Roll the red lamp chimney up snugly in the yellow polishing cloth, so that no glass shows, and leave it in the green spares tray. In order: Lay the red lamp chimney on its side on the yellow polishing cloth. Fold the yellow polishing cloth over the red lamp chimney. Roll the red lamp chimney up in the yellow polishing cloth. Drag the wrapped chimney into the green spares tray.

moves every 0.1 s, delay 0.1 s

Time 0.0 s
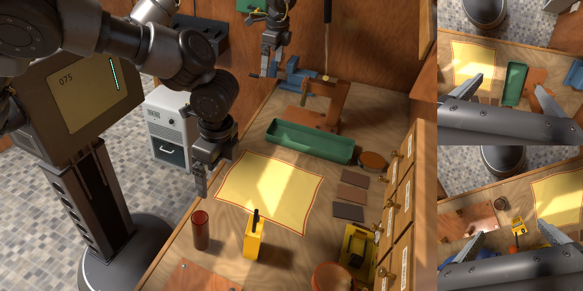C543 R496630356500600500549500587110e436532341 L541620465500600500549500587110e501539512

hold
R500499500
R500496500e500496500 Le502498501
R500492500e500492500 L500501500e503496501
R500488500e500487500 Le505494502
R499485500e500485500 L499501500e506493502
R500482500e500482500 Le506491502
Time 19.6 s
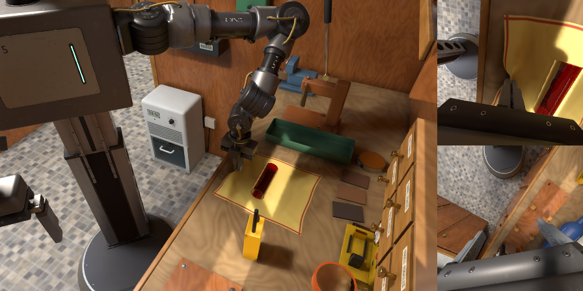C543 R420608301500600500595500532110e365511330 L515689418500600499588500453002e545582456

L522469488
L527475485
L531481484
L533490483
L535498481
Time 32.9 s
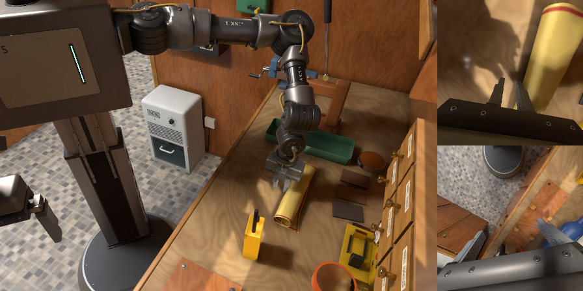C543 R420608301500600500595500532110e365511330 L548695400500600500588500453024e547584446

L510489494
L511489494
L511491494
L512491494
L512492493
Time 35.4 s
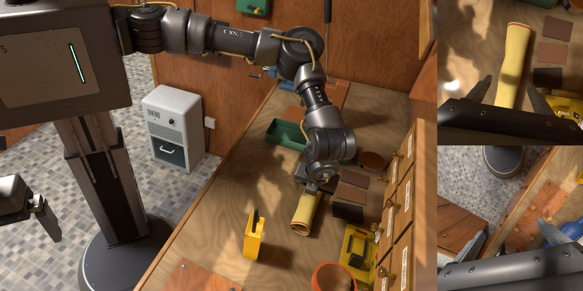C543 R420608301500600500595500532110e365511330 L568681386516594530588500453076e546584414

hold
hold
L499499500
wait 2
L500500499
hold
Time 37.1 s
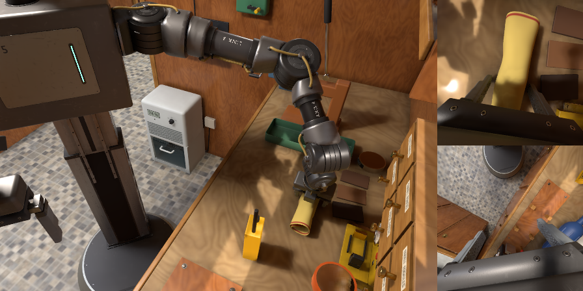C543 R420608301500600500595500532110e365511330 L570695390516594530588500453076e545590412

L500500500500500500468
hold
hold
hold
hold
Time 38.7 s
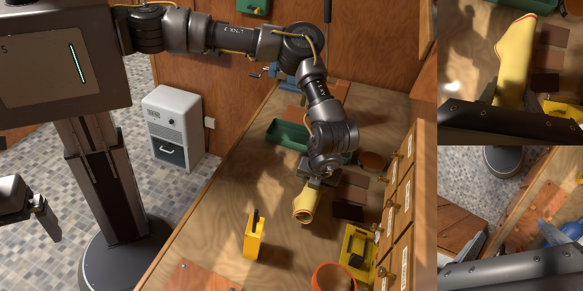C543 R420608301500600500595500532110e365511330 L571680390516594530588500453047e547583418

hold
hold
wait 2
L501498504500504500500
L502496509500508500500
L503493516500512500500
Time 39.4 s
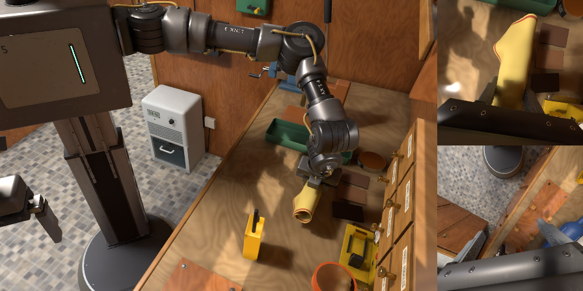C543 R420608301500600500595500532110e365511330 L571680390516594530587500452047e547583418

L504491521500515500500
L505491524500517500500
L506491524500518500500
L506492524500519500500
L505494524500519500500
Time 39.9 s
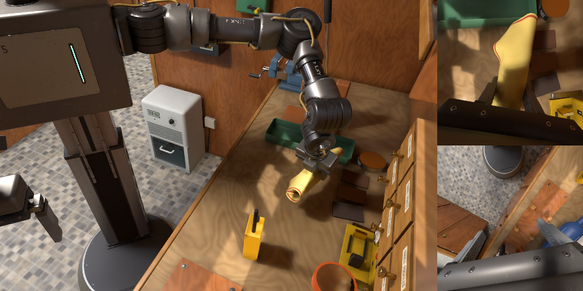C543 R420608301500600500595500532110e365511330 L573676400524594524571500430048e549580434

L505495524500518500500
L505496525500518499500
L505498526500518499500
L505499526500518500500
L505500527500519500500
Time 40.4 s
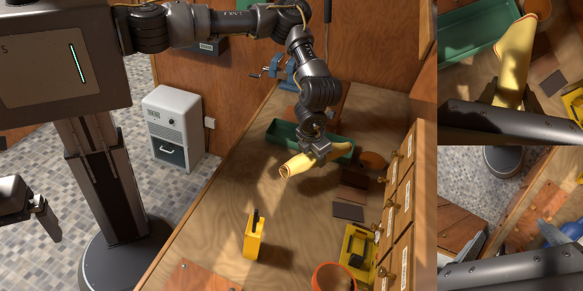C543 R420608301500600500595500532110e365511330 L576674414532594514542500409048e546578454

L504500527500519500500
L504501527500518500500e484502542
L504501527500518500500
L504501527499519500500
L504501528500519500500
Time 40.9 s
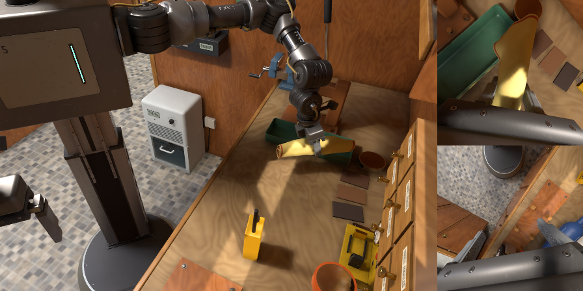C543 R420608301500600500595500532110e365511330 L579675428534594504510500401048e539579474

L505500527500519500500
L504500526500519500500
L504500527500519500500
L503501527500518500500e481499525
L503501526500517500500
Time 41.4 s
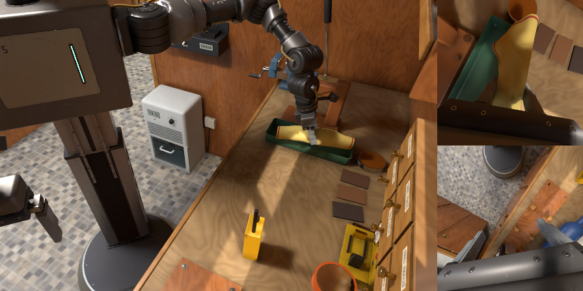C543 R420608301500600500595500532110e365511331 L581675442533594492476500403048e530577490

L503501523499516500500
L503500519500513500500
L502499513500510499500
L501499506
hold
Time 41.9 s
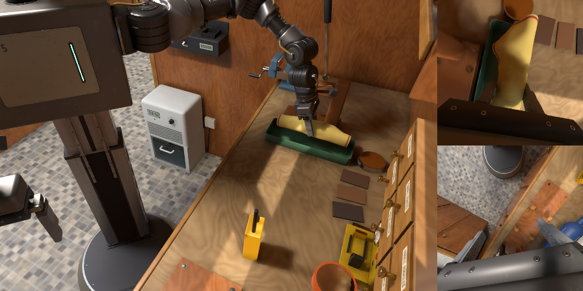C543 R420608301500600500595500532110e366510330 L583676452531594484454500411048e524576497

L499499500500500500500
hold
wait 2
L500509501
L501519502
L501526503
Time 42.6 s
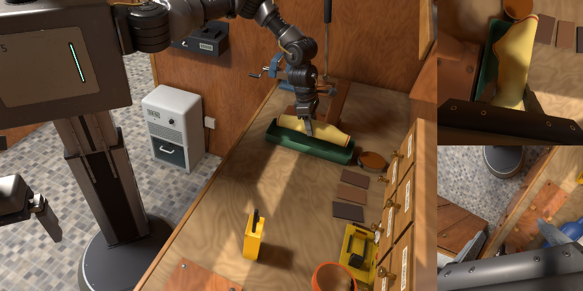C543 R420608301500600500595500532110e366510330 L583676452531594484454500411048e524576497

L502526503e506514493
L502524505
L502519506
L503512507
L503510508
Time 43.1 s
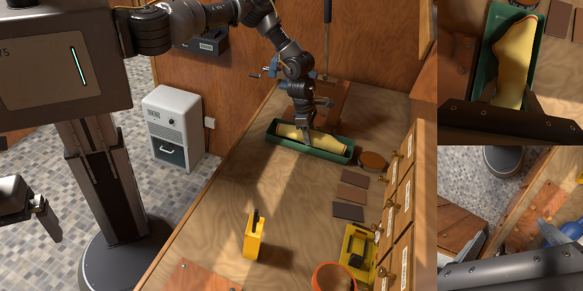C543 R420608301500600500595500532110e365511331 L584689454530594484454500411048e527582493

L503508508
L504507508500500500512
hold
L500501502
hold
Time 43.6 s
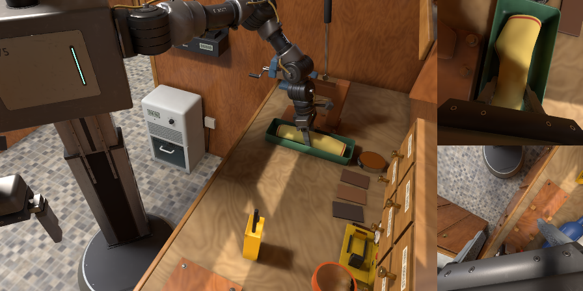C543 R420608301500600500595500532110e365511331 L586694458530594484454500411057e528583492

hold
hold
hold
L497491501
L493480503500500500530
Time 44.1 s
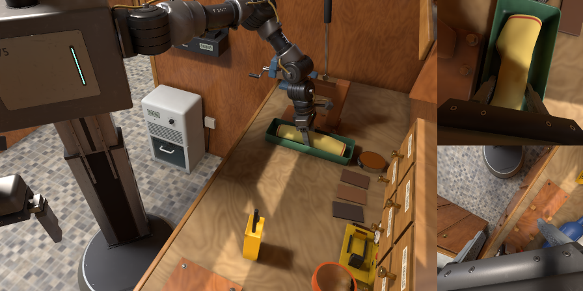C543 R420608301500600500595500532110e365511331 L586694458530594484454500411060e528583492

L489470505
L485466505
Re500500500 L478463504e478480522
L472462503e473479525
L469462502
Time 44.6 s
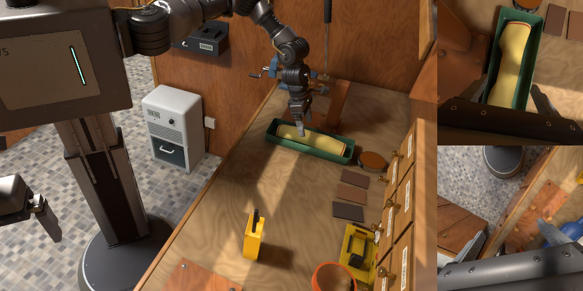C543 R420608301500600500595500532110e365511331 L579680460531594484454500411089e520575501

L469465500
L474472500
L481481500
L490491500
hold
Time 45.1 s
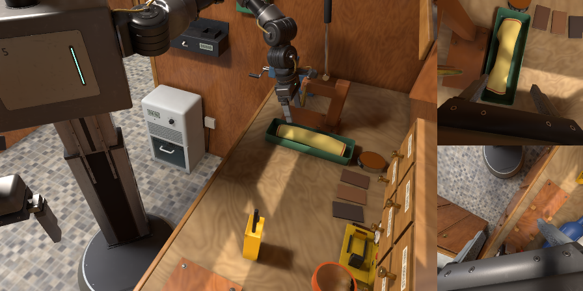C543 R420608301500600500595500532110e365512331 L566664460531594484454500411090e509564509

hold
hold
hold
hold
hold
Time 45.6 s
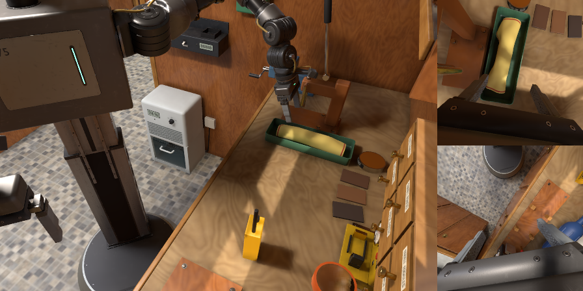C543 R420608301500600500595500532110e365511331 L565663460530594484454500411090e509564509

hold
hold
hold
hold
hold
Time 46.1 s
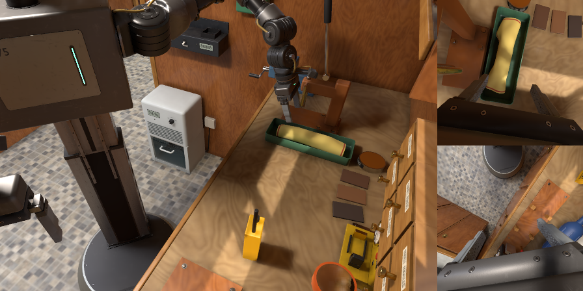C543 R420608301500600500595500532110e365511331 L565663460530594484454500411090e509564509

hold
hold
hold
hold
hold
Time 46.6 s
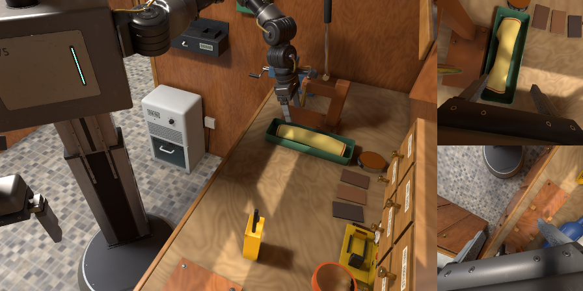C543 R420608301500600500595500532110e365511331 L565663460530594484454500411090e509564509

done
